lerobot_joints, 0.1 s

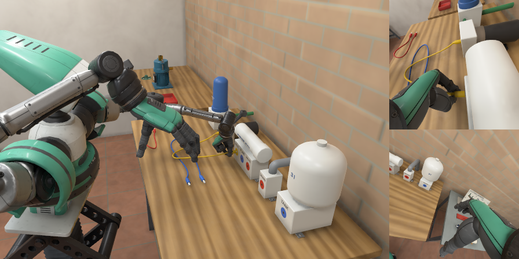R joints 17 124 34 117 -62 78 -139, 381 -244 437, 0 0 -100, 100 0 0, 96, tips 15 -12 123, 21 106 124, 4 106 125, -13 107 122, -28 104 102. L joints 83 44 -81 66 57 -97 155, 606 391 47, 38 -3 -92, 57 -78 26, 0, tips 8 -43 121, 25 -51 126, 6 -50 125, -10 -43 56, -22 -41 51. Torso joints 241. Base. Camera 438 -841 793, 1 89 -45, 100 -1 -1
{"right_j1.pos": 16.9, "right_j2.pos": 123.9, "right_j3.pos": 33.6, "right_j4.pos": 116.7, "right_j5.pos": -62.3, "right_j6.pos": 78.4, "right_j7.pos": -138.6, "right_grip.pos": 100, "right_thumb_x.pos": 15.0, "right_thumb_y.pos": -12.0, "right_thumb_z.pos": 123.1, "right_index_x.pos": 21.1, "right_index_y.pos": 105.6, "right_index_z.pos": 124.2, "right_middle_x.pos": 4.0, "right_middle_y.pos": 106.3, "right_middle_z.pos": 125.3, "right_ring_x.pos": -12.5, "right_ring_y.pos": 106.7, "right_ring_z.pos": 121.6, "right_little_x.pos": -28.1, "right_little_y.pos": 104.3, "right_little_z.pos": 102.2, "left_j1.pos": 82.7, "left_j2.pos": 43.8, "left_j3.pos": -81.4, "left_j4.pos": 66.4, "left_j5.pos": 57.3, "left_j6.pos": -96.8, "left_j7.pos": 155.5, "left_grip.pos": 0, "left_thumb_x.pos": 7.9, "left_thumb_y.pos": -42.5, "left_thumb_z.pos": 121.1, "left_index_x.pos": 24.9, "left_index_y.pos": -51.2, "left_index_z.pos": 126.0, "left_middle_x.pos": 6.3, "left_middle_y.pos": -50.1, "left_middle_z.pos": 124.7, "left_ring_x.pos": -9.7, "left_ring_y.pos": -43.1, "left_ring_z.pos": 55.9, "left_little_x.pos": -21.9, "left_little_y.pos": -41.3, "left_little_z.pos": 51.2, "t1.pos": 240.8, "forward.pos": 0.0, "left.pos": 0.0, "turn_left.pos": 0.0}

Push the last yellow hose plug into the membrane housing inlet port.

{"right_j1.pos": 16.5, "right_j2.pos": 124.1, "right_j3.pos": 33.5, "right_j4.pos": 116.5, "right_j5.pos": -62.4, "right_j6.pos": 78.2, "right_j7.pos": -138.7, "right_grip.pos": 100, "right_thumb_x.pos": 14.9, "right_thumb_y.pos": -12.0, "right_thumb_z.pos": 123.1, "right_index_x.pos": 21.1, "right_index_y.pos": 105.6, "right_index_z.pos": 124.3, "right_middle_x.pos": 3.9, "right_middle_y.pos": 106.3, "right_middle_z.pos": 125.3, "right_ring_x.pos": -12.6, "right_ring_y.pos": 106.7, "right_ring_z.pos": 121.6, "right_little_x.pos": -28.2, "right_little_y.pos": 104.3, "right_little_z.pos": 102.2, "left_j1.pos": 82.4, "left_j2.pos": 45.1, "left_j3.pos": -80.9, "left_j4.pos": 68.3, "left_j5.pos": 56.8, "left_j6.pos": -96.3, "left_j7.pos": 155.7, "left_grip.pos": 0, "left_thumb_x.pos": 16.9, "left_thumb_y.pos": -57.5, "left_thumb_z.pos": 114.1, "left_index_x.pos": 22.0, "left_index_y.pos": -43.2, "left_index_z.pos": 121.0, "left_middle_x.pos": 5.4, "left_middle_y.pos": -46.1, "left_middle_z.pos": 119.7, "left_ring_x.pos": -9.7, "left_ring_y.pos": -41.1, "left_ring_z.pos": 58.9, "left_little_x.pos": -21.3, "left_little_y.pos": -40.6, "left_little_z.pos": 52.1, "t1.pos": 240.9, "forward.pos": 0.3, "left.pos": 0.0, "turn_left.pos": -0.1}
